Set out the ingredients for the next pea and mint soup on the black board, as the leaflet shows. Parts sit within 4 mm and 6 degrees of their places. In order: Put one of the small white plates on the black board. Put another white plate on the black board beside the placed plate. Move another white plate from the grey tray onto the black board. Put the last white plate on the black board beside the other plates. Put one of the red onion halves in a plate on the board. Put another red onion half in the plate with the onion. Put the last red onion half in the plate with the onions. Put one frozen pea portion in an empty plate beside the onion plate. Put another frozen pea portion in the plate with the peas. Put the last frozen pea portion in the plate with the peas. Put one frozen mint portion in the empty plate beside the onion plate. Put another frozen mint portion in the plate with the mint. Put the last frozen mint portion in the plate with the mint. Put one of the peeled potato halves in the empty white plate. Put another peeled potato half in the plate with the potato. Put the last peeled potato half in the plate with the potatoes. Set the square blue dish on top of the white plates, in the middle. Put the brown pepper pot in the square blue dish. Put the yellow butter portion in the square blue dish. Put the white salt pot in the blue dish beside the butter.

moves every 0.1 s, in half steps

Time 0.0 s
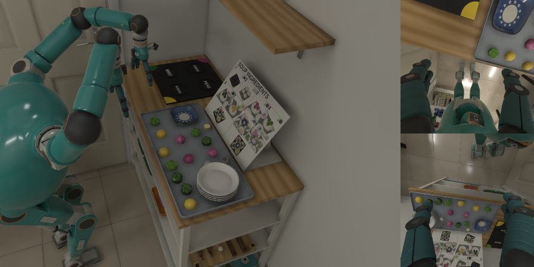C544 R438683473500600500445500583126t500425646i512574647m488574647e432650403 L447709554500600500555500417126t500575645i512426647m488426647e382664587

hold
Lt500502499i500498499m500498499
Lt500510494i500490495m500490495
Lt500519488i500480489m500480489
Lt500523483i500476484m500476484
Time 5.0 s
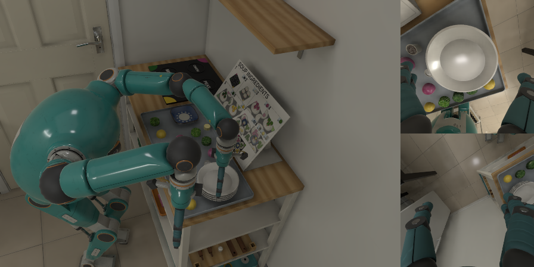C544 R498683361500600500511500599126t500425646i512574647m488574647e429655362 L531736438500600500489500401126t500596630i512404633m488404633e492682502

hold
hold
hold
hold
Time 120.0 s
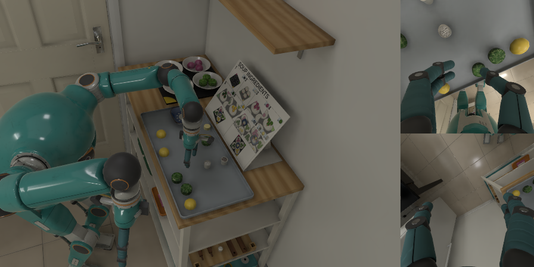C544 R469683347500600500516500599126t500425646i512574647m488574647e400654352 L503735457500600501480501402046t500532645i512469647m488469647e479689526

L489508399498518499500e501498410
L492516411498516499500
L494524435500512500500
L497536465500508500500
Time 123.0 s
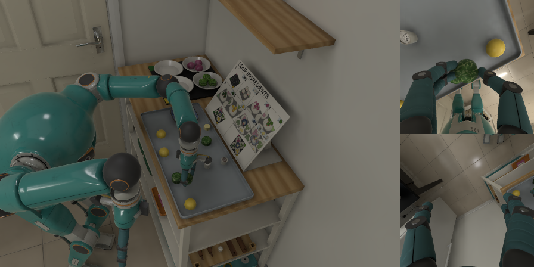C544 R469683347500600500516500599126t500425646i512574647m488574647e400654352 L501742439500600500474500403037t500527645i512474647m488473647e479690512

L485466596502468501500
L485486609502468501500
L482496610500468500500e484488611
L483500608500468500500
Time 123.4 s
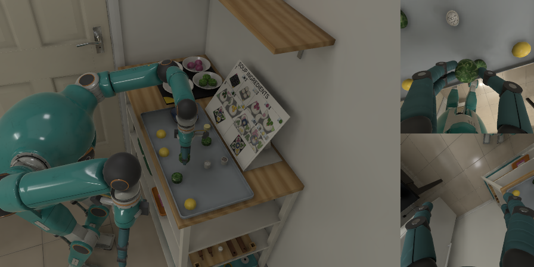C544 R469683347500600500516500599126t500425646i512574647m488574647e400655352 L498735462501600500501500400037t500527645i512474646m488473647e478687534

L483500608501468503500
L482498610501468503500
L482500610499468502500
L483500608500470500500
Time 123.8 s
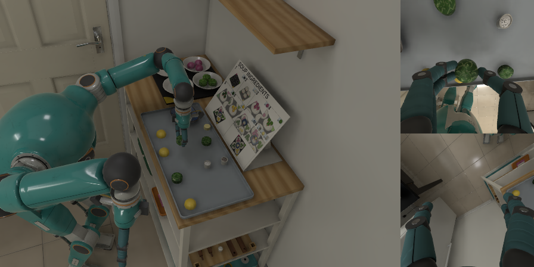C544 R469683347500600500516500599126t500425646i512574647m488574647e401655352 L494735486500600500524500403037t500527645i512474646m488473647e471687556

L482500610502470501500
L482500610502468501500e436494584
L483500608502468501500e428492581
L485500609500468500500e422492575
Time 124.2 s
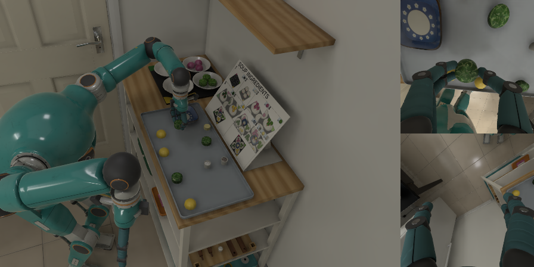C544 R469683347500600500516500599126t500425646i512574647m488574647e400654352 L491735506501600500544500410037t500527645i512474646m488473647e457686575

L482502610499468502500
L482498610502468501500
L482498610502470501500
L482500610502468501500
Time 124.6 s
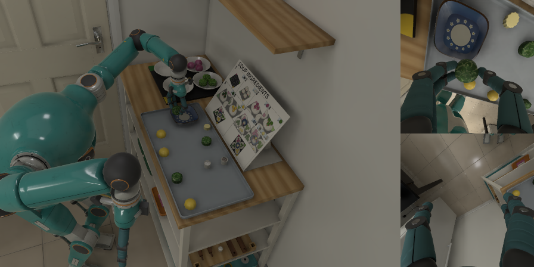C544 R469683347500600500516500599126t500425646i512574647m488574647e400654352 L488735533500600500566500425037t500527645i512474646m488473647e439685589

L482500610500468500500
L482498610500468500500
L482498610502468501500
L482500610502468501500
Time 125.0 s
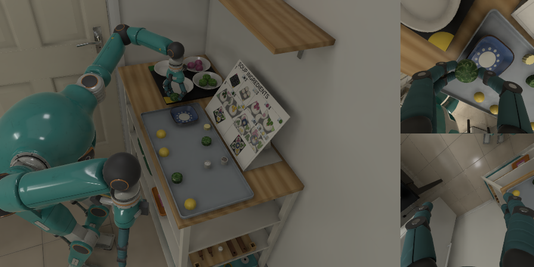C544 R469683347500600500516500599126t500425646i512574647m488574647e400654352 L484735556500600500582500443037t500527645i512474646m488473647e421684596

L482500610502470501500e437500513
L482500610502470501500e444506511
L483500608500468500500
L482500610500468500500
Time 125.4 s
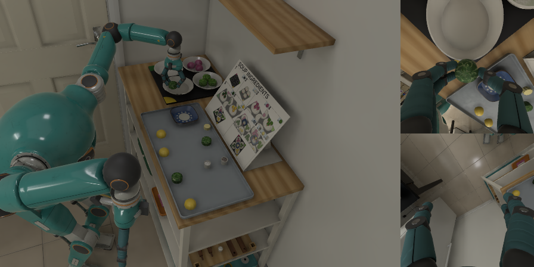C544 R469683347500600500516500599126t500425646i512574647m488574647e400654352 L481735577500600500592500460037t500527645i512474646m488473647e409684598

L482500610502468501500
L483500608502468501500
L482500610502468501500
L480500609503468499500e491502501
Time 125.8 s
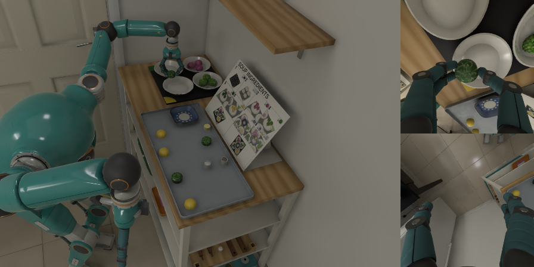C544 R469683347500600500516500599126t500425646i512574647m488574647e400654352 L477735603499600500599501486037t500527645i512474646m488473647e404683598

L481504606503470499500e499504502
L483512594500472500500e506502500
L486520580500476500500e513500500
L491530552502480501500e508504501
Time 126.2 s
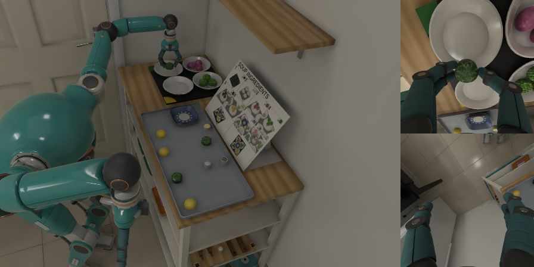C544 R469683347500600500516500599126t500425646i512574647m488574647e400655352 L474737622499600499600501505037t500527645i512474646m488473647e404684598

L496534524502486501500
L500524506502492501500
hold
hold
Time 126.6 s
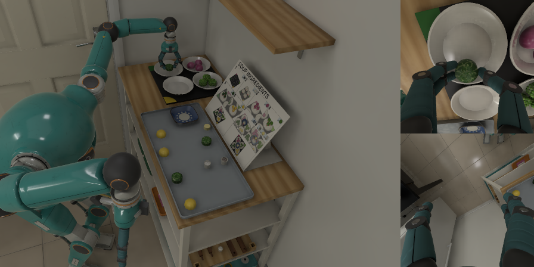C544 R469683347500600500516500599126t500425646i512574647m488574647e400655352 L473742627499600500599501514037t500527645i512474646m488473647e405684598

hold
L500518500
L499536497
L499540497
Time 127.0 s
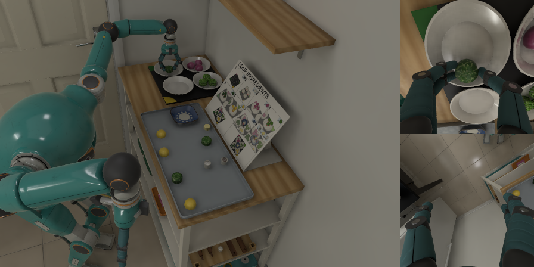C544 R469683347500600500516500599126t500425646i512574647m488574647e400655352 L473746627499600500599501514037t500527645i512474646m488473647e405684598

L500530500
L500516500
hold
hold
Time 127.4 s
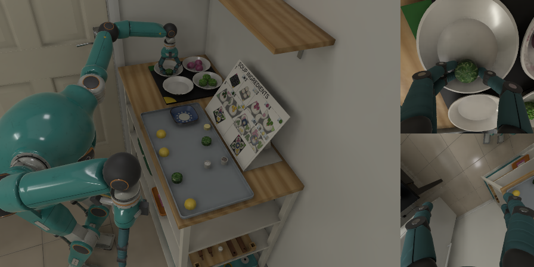C544 R469683347500600500516500599126t500425646i512574647m488574647e400655352 L473750627499600500599501514037t500528645i512474646m488472647e405684598

L500502500t500497499i500502499m500503499
Lt500499500i500500501m500500501
Lt500502500i500498500m500498500
Lt500503500i500497500m500497500
Lt500504500i500496500m500496500
Li500496500m500496500
Lt500503500m500498500
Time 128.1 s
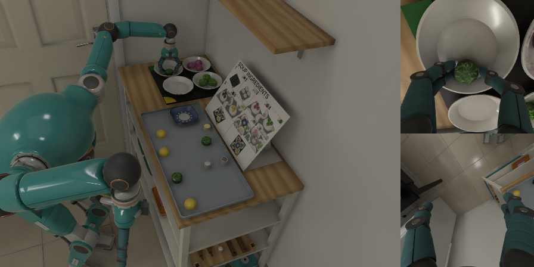C544 R469683347500600500516500599126t500425646i512574647m488574647e400655352 L473750627499600500599501514045t500532646i512470647m488469647e405684598

Li500498500
L500486500501502498500t500501500
L500460500
L506440483500508500500
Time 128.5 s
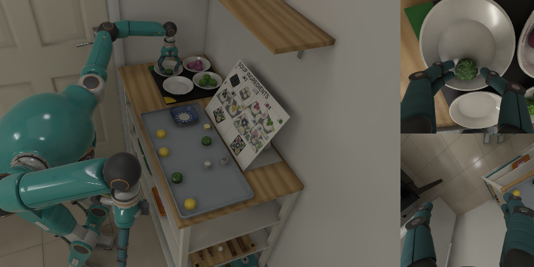C544 R469683347500600500516500599126t500425646i512574647m488574647e400655352 L473747627500600501599500513048t500533645i512469647m488468647e405684598

L517436455499516502500
L530450430500522500500e508506503
L538472412500524500500e514508503
L541490402498526499500
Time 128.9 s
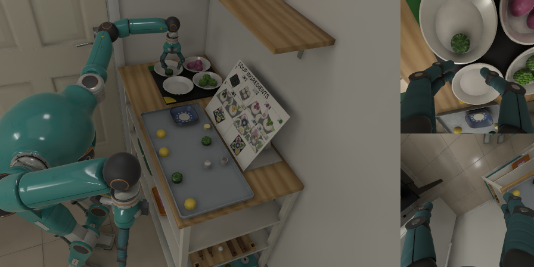C544 R469683347500600500516500599126t500425646i512574647m488574647e400654352 L478736616500600501600500501048t500533645i512469647m488468647e406684598

L542498400497524501500
L542500400500524500500
L543500398500524500500
L541500398498524499500
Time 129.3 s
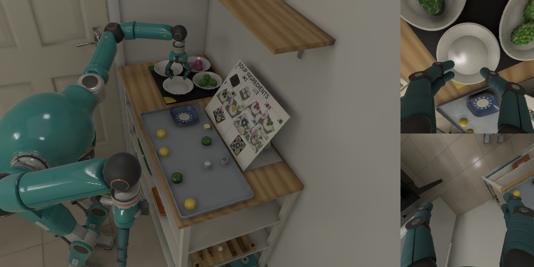C544 R469683347500600500516500599126t500425646i512574647m488574647e400654352 L487736592500600501598500481048t500533645i512469647m488468647e413684597

L540500400498524499500
L542502400498524499500
L542502400498524499500
L542500400498526499500
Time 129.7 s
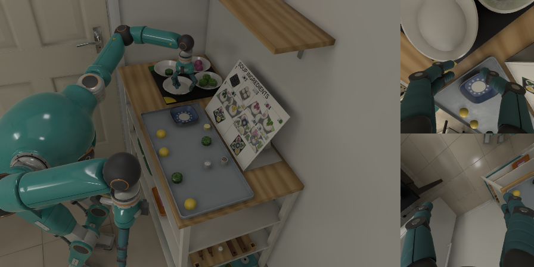C544 R469683347500600500516500599126t500425646i512574647m488574647e400654352 L496736570500600500593500463048t500533645i512469647m488468647e426685595

L543500398500526500500
L542500400500524500500
L542500400498524499500e572502463
L540500400498524499500
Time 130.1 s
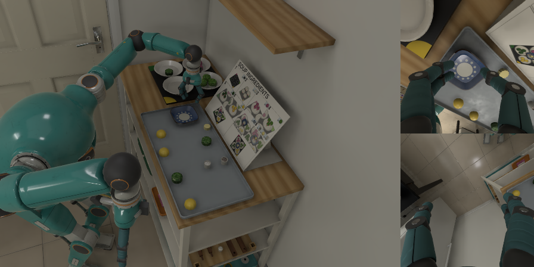C544 R469683347500600500516500599126t500425646i512574647m488574647e400654352 L504736548500600500585500447048t500533645i512469647m488468647e441687588

L540500400500524500500
L540502400500524500500
L542500400498524499500
L542500400498524499500
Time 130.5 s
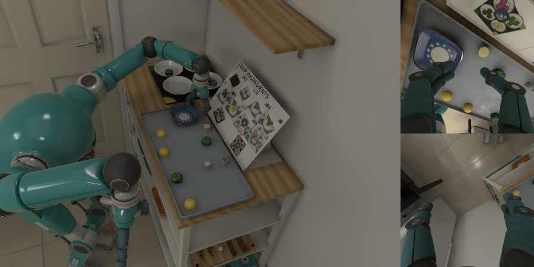C544 R469683347500600500516500599126t500425646i512574647m488574647e400654352 L513736527500600500574500432048t500533645i512469647m488468647e457688576

L539502401500524500500
L536508406500522500500e553500429
L534516418498520499500
L524524441499518497500
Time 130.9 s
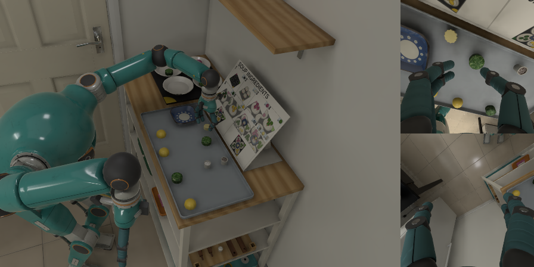C544 R469683347500600500516500599126t500425646i512574647m488574647e400654352 L520737507499600500561500421048t500533645i512469647m488468647e469689560

L513534468501514498500
L506528487500508500500
L501514496
L500504500
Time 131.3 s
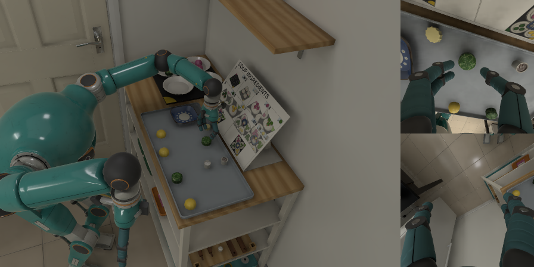C544 R469683347500600500516500599126t500425646i512574647m488574647e400654352 L522742502500600500556500417048t500533645i512469647m488468647e472692557

hold
hold
hold
L500518500t500504500i500496500m500496500
L502536501t500506500i500493500m500494500
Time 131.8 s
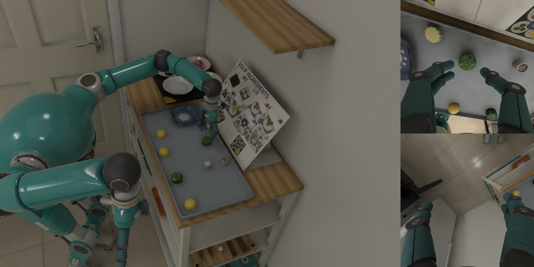C544 R469683347500600500516500599126t500425646i512574647m488574647e400654352 L522744502500600500556500417049t500534645i512468647m488467647e472692557

L502544501i500494500
L500542500
L498536499501500498500
L500528500
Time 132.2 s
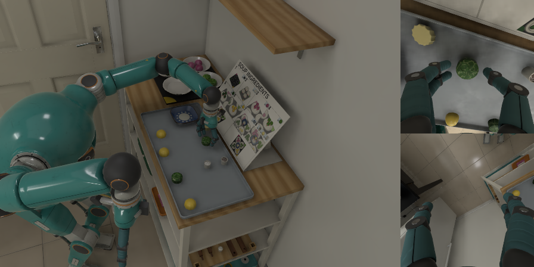C544 R469683347500600500516500599126t500425646i512574647m488574647e400654352 L522753502500600500556500417059t500539645i512462647m488462647e472696558

L500514500
L500506500
hold
hold
